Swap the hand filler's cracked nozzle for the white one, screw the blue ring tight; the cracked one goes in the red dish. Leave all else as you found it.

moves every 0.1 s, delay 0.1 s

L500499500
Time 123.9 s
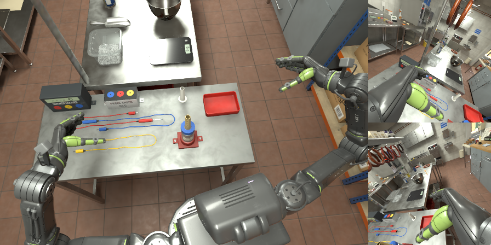C564 R579657369416553507511504599096t515488623i521606624m504606625r487607622l472604602e649697319 L428658322564553556568494427096t515512623i521394624m504394625r487393622l472396602e399697239

R500498500 L500498500
R500493500e500494500 L500493500e500494500
R500487500e500487499 L500487500e500487499
R500481500e499483501 L500481500e500483500
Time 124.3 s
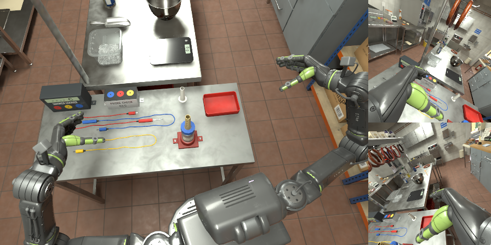C564 R579656369416553507511504599096t515488623i521606624m504606625r487607622l472604602e649696319 L428656322564552556568494427096t515512623i521394624m504394625r487393622l472396602e399696239

R500478500e496483507 L500478500e500482505
R500478500e496482506 L500478500e500481505
R499480500e499481502 L499480500e500482502
R500480499e500481500 L499481500e500481500
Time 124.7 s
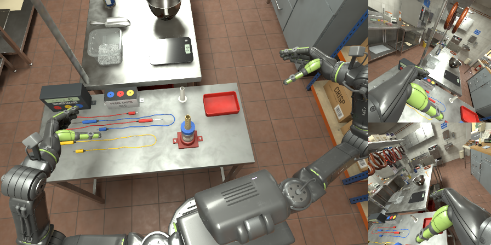C564 R579647369415553507511504599096t515488623i521606624m504606625r487607622l472604602e648688321 L428647322564553556568494427096t515512623i521394624m504394625r487393622l472396602e399688241

R500481499e501481499 L500481499e500481498
R500480500e501480498 L500480499e500480498
R500479500e500479500 L500479499e500480500
R500480500e500480500 L500480500e500481500
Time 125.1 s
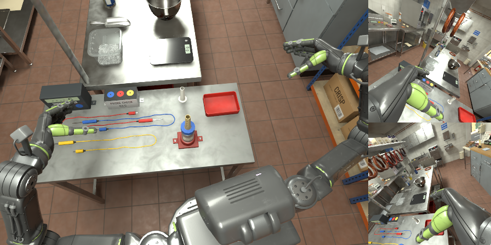C564 R578638369416553507511504599096t515488623i521606624m504606625r487607622l472604602e648680321 L428639322564553556568494427096t515512623i521394624m504394625r487393622l472396602e399679240

R500479500e500480500 L500479500e500480500
R500480499e501480499 L500481500e500480499
R500478499e500479499 L501479499e500479500
R500480499e501480499 L500480499e500480499
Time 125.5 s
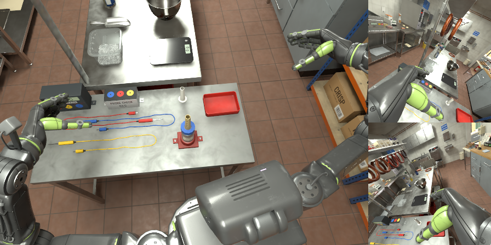C564 R578630369416553507511504599096t515488623i521606624m504606625r487607622l472604602e648671321 L428630322564553556568494427096t515512623i521394624m504394625r487393622l472396602e399671241

R501480499e500480499 L500479499e500480500
R500480499e500481499 L500480499e499481499
R500479499e500480500 L500479499e500480500
R500478499e500479500 L500478500e500479500
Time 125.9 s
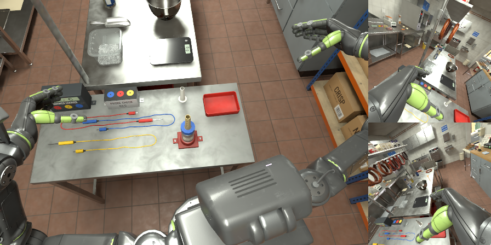C564 R578621369415553507511504599096t515488623i521606624m504606625r487607622l472604602e648663321 L428622322564553556568494427096t515512623i521394624m504394625r487393622l472396602e399662240

R500481500e502480497 L500481500e500480497
R500487500e505482491 L501487499e500483493
R501492499e504489493 L501492498e499490494
Le500497498
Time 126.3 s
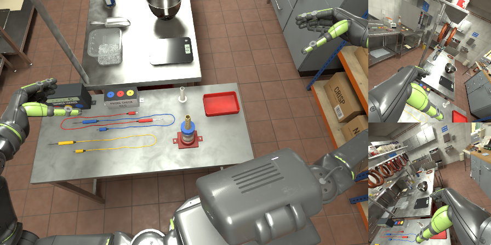C564 R578614370416553507511504599096t515488623i521606624m504606625r487607622l472604602e649654319 L428615322564553556568494427096t515512623i521394624m504394625r487393622l472396602e399654239

R500499498
L500499499
hold
L500499499
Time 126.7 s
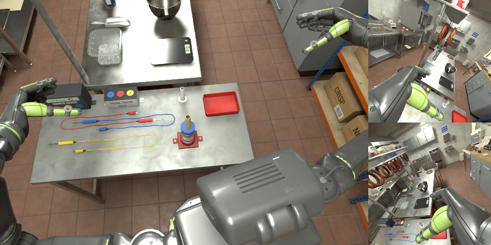C564 R578614369416553507511504599096t515488623i521606624m504606625r487607622l472604602e649653319 L428615322564553556568494427096t515512623i521394624m504394625r487393622l472396602e399653238

B497499494
B491496480
B483494462
B477492448
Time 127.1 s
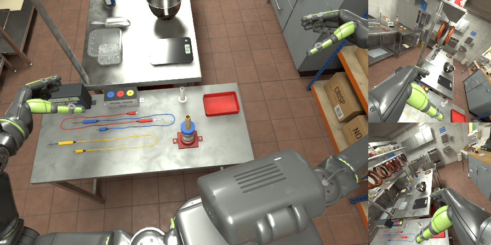C564 R583614366416553510515504599096t515488623i521606624m504606625r487607622l472604602e652653315 L431615325566552553566494425096t515512623i521394624m504394625r487393622l472396602e400653240

B473490441
B473490442
B478492452
B485495467
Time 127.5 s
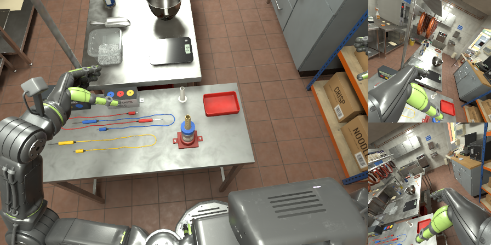C564 R612614345419553525531504595096t515488623i521606624m504606625r487607622l472604602e668653285 L455614329574553542552495415096t515512623i521394624m504394625r487393622l472396602e407653253

B494498485
hold
hold
hold
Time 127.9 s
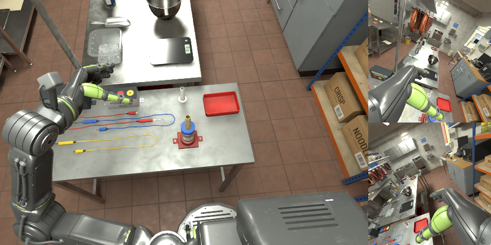C564 R616614340420553528535504594096t515488623i521606624m504606625r487607622l472604602e672653274 L459615332576552539549494413096t515512623i521394624m504394625r487393622l472396602e410653258

hold
hold
hold
hold
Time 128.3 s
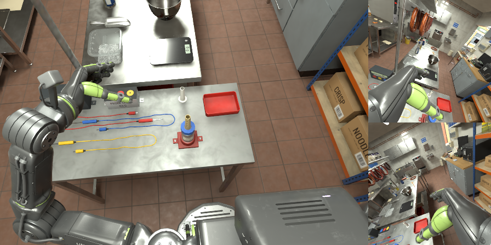C564 R616614340420553528535504594096t515488623i521606624m504606625r487607622l472604602e672653274 L459615332576553539548494413096t515512623i521394624m504394625r487393622l472396602e410653258

hold
hold
R500499499 Lr500502500
Li501500500m501500500r500520501l501508504
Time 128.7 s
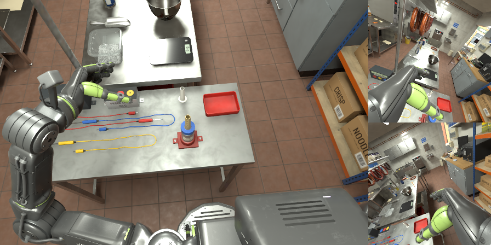C564 R616614341420553528535504594096t515488623i521606624m504606625r487607622l472604602e672653274 L459615332576553539548494413096t515512623i521394624m504394625r487393622l472396602e410653258

Li502500500r501552487l503537506
Lm502500500r502563458l507561486
Li502500500r502544447l507555457
Lr502516459l505528452
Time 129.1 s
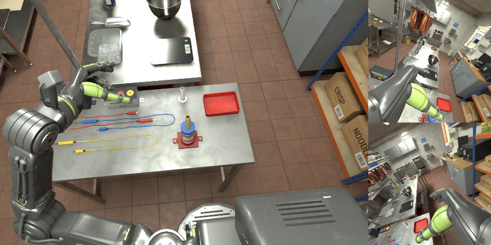C564 R616614340420553528535504594096t515488623i521606624m504606625r487607622l472604602e672653274 L459615332576553539548494413096t515512623i523395624m505394625r489454596l475447601e410653258

Lr501502485l501504471
Ll500499493
Lr500500498l500500498
Rr500499500 Lr500499497l500500498
Ri501500500m501500500r500480501l501492504 Lr500499497l500500498
Ri502500500m502500500r501448487l503463506
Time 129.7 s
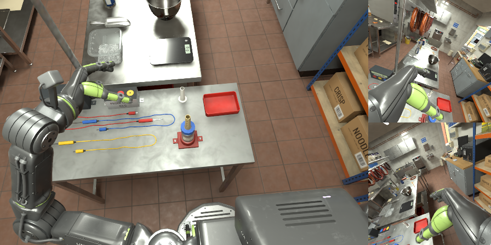C564 R616614341420553528535504594096t515488623i521606624m504606625r487607622l472604602e672653274 L459615332576553539548494413096t515512623i524395624m506394625r490460568l479461561e410653258

Rr502437457l507439486
Ri502500500r502456447l507445457
Rr502484459l505472452
Rr501498486l501496471
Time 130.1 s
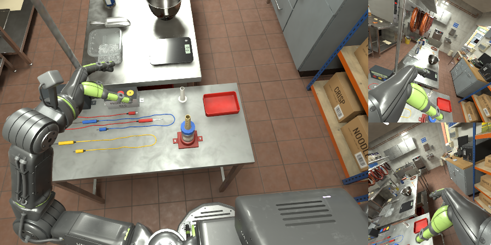C564 R616614341420553528535504594096t515488623i523605624m506606625r489541585l478543590e672653274 L459615332576553539548494413096t515512623i524395624m506394625r490460567l479461560e410653258

Rr500500498l500501493
R499500499t500505501i500493501m500494500r500501497l500500497 L501501499500501500500i500502501
R492508502500499500500t500512501i500485501m500488500l500500498 L504509502500505500500t500492502i500506502m500504501r500500499l500500499
R485517505500497500500t500512501i500486501m500488500 L508519505501510500500t500497501i500502501m500503500
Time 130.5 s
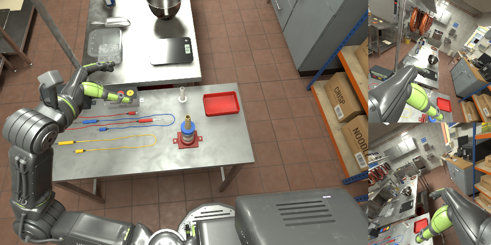C564 R616614341420553528535504594096t515489623i524604625m506605625r490540569l479539562e672653274 L459615332576553538548494412096t515512623i524395624m506394625r490460567l479461560e410653258

R476526509500496499500t500513500i500489500m500488500r500500499 L512531510501515501500t500489503i500506502m500506501r500500498
R470533512501495499500t500512500i500489500m500488500 L515540513501519501500t500502499i500498499m500500499r500499500
R467537514501495500500t500513500i500489500m500488500 L517545515501521500500t500502499r500500501l500500501
R467537514500494500500t500512500i500491500m500488500 L518545515501522500500i500496499r500500501
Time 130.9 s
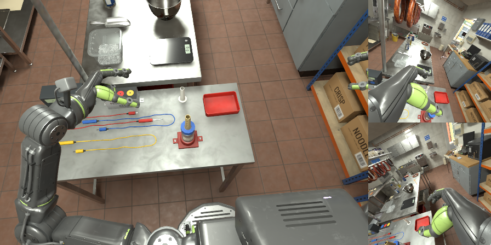C564 R607625344419554524530503595068t515505624i524587626m506589625r490540566l479539560e673655271 L464628335582553522529495404090t515504625i524401626m506399626r490460565l479461559e409658254

R467537513500494499500t500511500i500497500m500496500r500500499l500500499 L519545515501522501500m500499500
R467538513501494499500t500502500i500498500m501496500r500499500l501500500 L520545516502522501500t500501500
R467538513501495500500t500507499i500494499m500495499r500500499l500500499 L521545515502523501500
R467537513501495500500t501520496i499487498m500487497r500500497l500501498 L521545514501523501500
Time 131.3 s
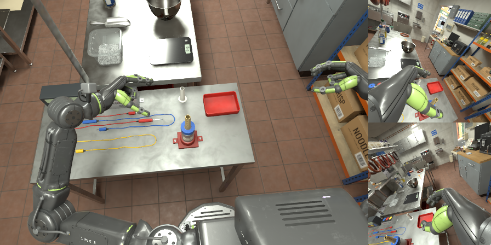C564 R592641350418555517522503598047t515517624i524579626m506580625r490540566l479539559e672659274 L472647342585553496497497400096t515509624i524397625m506396625r490460566l479461560e411667261

R467536513501495499500t500506499i500496499m500497499r500501500l500501500 L520545514501522501500
R467537513500494499500t500494501i500504501m500503501r500500501l500500501 L521545514501522501500e521521533
R467537513500494499500 L521545514501522501500
R468537513501495500500 L521544514502522501500
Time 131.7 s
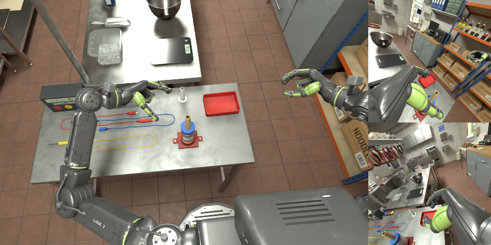C564 R578658356417555510514502599033t515525623i524572625m506574624r490540565l479540559e668667284 L481667347578554469464498407096t515510624i524397625m506396625r490460566l479461560e419678275

R467537513501495500500 L521544513502522501500
R467536513501495499500 L521543513502522501500
R467536513501495499500t500499500e478521522 L519539512501520501500
R467536513501495500500 L517534510501517501500
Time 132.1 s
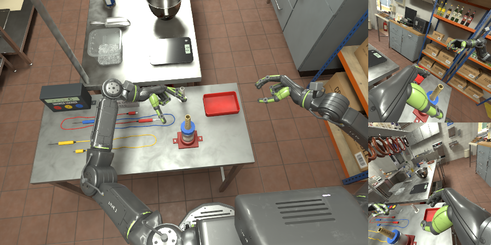C564 R563675363417556504505501600045t515517624i524577626m506577625r490540566l478539559e660677294 L489687353564556446436500424096t515510624i524397625m506396625r490460566l479461560e433684290

R467537513501495500500 L513525506501513501500
R468536512501495499500 L509516503501509501500
R470532511500496499500 L504508501
R473529510500496499500
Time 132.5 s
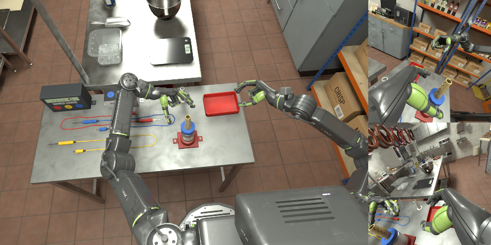C564 R549692368418557498497500600045t515517624i524577626m506577625r490540566l478539559e650686302 L494699357551556435421500438096t515510624i524397625m506396625r490460566l479461560e444685300

R480521508501497500500 L499499499501500500500
R486514505501498500500
R494507502
hold
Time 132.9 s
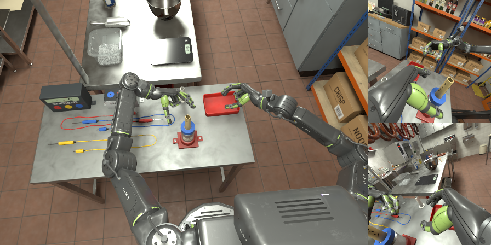C564 R540702372418557493492500600045t515517624i524577626m506577625r490540566l478539559e642692306 L494700357550557435421500439096t515510624i524397625m506396625r490460566l479461560e445685301

hold
hold
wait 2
R500498498 L500499498
hold
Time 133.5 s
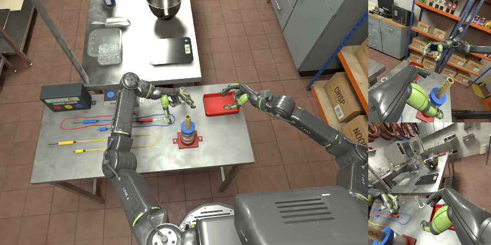C564 R540703372418557494492500600045t515517624i524577626m506577625r490540566l478539559e641692306 L494699357550557435421500439096t515510624i524397625m506396625r490460566l479461560e445685301

L500498498
R500498499
hold
hold
L504503497500506500500t500486501i500511500m500512500
